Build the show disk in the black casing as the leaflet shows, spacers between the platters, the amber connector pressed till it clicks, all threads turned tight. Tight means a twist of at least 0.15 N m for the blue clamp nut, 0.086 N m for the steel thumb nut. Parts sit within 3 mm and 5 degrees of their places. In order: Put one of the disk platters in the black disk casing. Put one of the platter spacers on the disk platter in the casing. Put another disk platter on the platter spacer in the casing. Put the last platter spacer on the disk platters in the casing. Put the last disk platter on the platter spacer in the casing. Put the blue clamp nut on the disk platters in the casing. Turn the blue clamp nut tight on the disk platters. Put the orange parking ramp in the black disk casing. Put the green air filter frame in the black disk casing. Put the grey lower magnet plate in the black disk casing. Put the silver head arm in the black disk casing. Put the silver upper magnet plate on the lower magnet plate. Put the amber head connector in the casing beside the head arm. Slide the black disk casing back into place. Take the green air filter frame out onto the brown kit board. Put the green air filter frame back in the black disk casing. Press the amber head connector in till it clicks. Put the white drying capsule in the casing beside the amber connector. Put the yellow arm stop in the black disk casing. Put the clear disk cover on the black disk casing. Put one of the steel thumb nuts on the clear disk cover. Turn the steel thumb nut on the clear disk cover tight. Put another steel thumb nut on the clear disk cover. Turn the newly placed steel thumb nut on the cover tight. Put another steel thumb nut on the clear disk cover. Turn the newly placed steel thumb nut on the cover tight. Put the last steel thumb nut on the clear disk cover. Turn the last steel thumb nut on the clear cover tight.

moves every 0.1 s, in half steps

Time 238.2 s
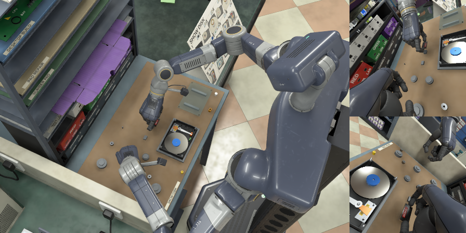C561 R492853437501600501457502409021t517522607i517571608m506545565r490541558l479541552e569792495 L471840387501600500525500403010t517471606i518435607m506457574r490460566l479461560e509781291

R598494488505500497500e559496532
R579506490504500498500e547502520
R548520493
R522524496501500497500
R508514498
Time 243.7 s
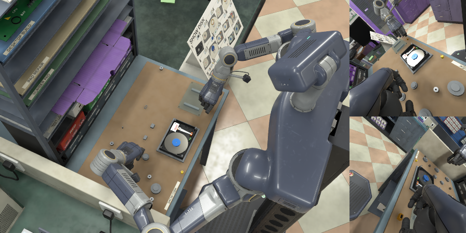C561 R547856457496600501452499412012t517528606i518566608m506544574r489540566l478539560e631789500 L472840387500600500442500419010t517471606i518435607m506457574r490460566l479461560e497781306

hold
hold
hold
hold
hold
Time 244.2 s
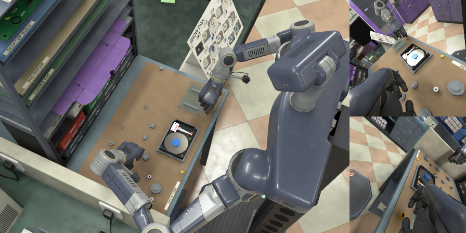C561 R547857457497600501452500412012t517528606i518566608m506544575r490540566l479539560e631789500 L472840387500600500442500418010t517471606i518435607m506457574r490460566l479461560e497781306

L501500497
R501500497
L501500497
R501498497
hold
hold
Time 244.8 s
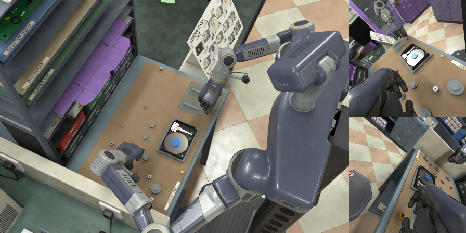C561 R547857457497600501452500412012t517528606i518566608m506544575r490540566l479539560e631789500 L471840387500600500442500418010t517471606i518435607m506457574r490460566l479461560e497781305

R500514500500502500500
R500528500
R500528500500502500500
R502520499
R502510499
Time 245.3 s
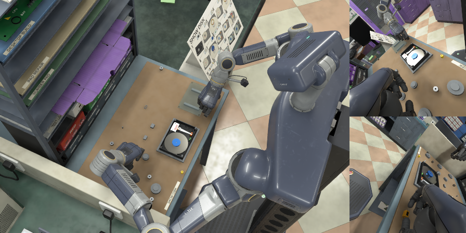C561 R547863457497600501451500413012t517528606i518566608m506544575r490540566l479539560e630792499 L471840387500600500442500418010t517471606i518435607m506457574r490460566l479461560e497781305

R502502499
hold
Rt500505500i500495499
hold
Ri501495500
Ri501495500
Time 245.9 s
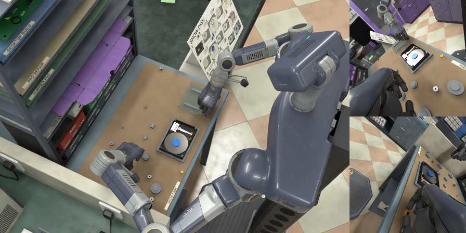C561 R547863457497600502451500413005t517533606i518561608m506544575r490540566l479539560e630792499 L471840387500600500442500418010t517471606i518435607m506457574r490460566l479461560e497781305

Ri500495500
Rt500502500i500495500
Rt500503500i500498500
Rt501501499m500500499l500500499
Rt501503498i501497498m500500497r500500497l501500497
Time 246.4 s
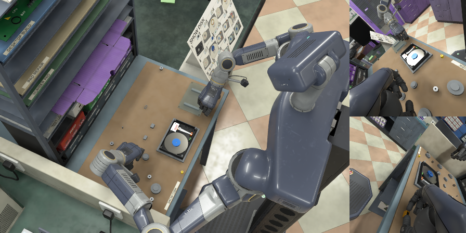C561 R547863457497600502451500413003t517533607i518558608m506544574r490540566l478539560e630792499 L471840387500600500442500418010t517471606i518435607m506457574r490460566l479461560e497781305

Rt501502498i501496497
Rt501504498i501495497m500500497r500500497
Rt500504498m500500497r500500497l500500497
Ri501495498m500500497
Rm500500497r500500497
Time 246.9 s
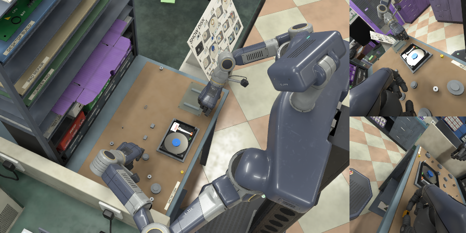C561 R547863457497600502451500413002t517533606i519558608m506544569r491540561l479539555e630792499 L471840387500600500442500418010t517471606i518435607m506457574r490460566l479461560e497781305

Rm500500497r499501497l500501498
R502496499
R502490499m500500497l500501498
R502478499
R502466499m500501498r500501499l500501499
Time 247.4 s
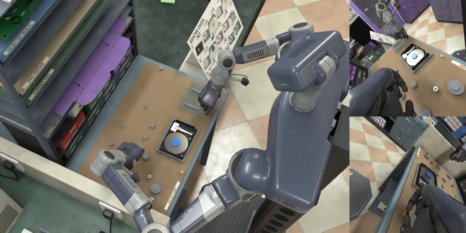C561 R547859457497600501451500413002t517533607i519558608m506544565r490541558l478540553e631791499 L471840387500600500442500418010t517471606i518435607m506457574r490460566l479461560e497781305

R495458494504512498500
R484456481506532495500
R476466467507550492500e485512500
R469484461509562491500e477548484
R466496460509568491500e465576468
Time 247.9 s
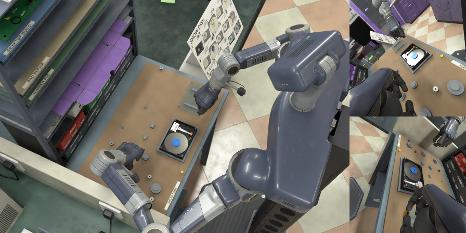C561 R541852451505600508421509440003t517533607i519558608m506545564r490542558l478541552e628794499 L471840387500600500442500418010t517471606i518435607m506457574r490460566l479461560e497781306

R465498459510570493500e452592454
R464498459512570492500e435598440
R463498462512570492500e418596428
R464500464512570492500
R466500465512566492500
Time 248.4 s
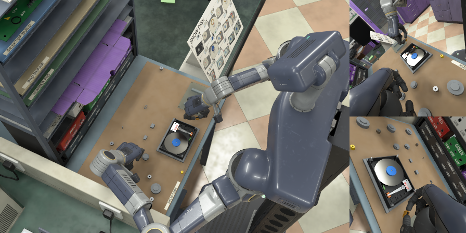C561 R531851440518598509402518502003t517533607i519558608m506545564r490542558l478541552e610819482 L471840387500600500442500418010t517471606i518435607m506457574r490460566l479461560e497781306

R471504465511562491500
R477512469509556491500
R483522473507546492500e451524432
R492530484505526496500e481514458
R502532495
